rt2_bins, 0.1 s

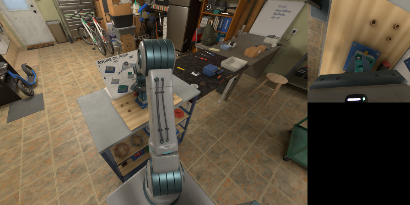R 525 -217 77, -1 -1 -100, 90 44 -1, 19. Base. Camera -12 100 644, 56 -43 -70, -61 -79 0

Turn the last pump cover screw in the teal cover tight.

0 128 128 128 128 128 129 255 128 128 128
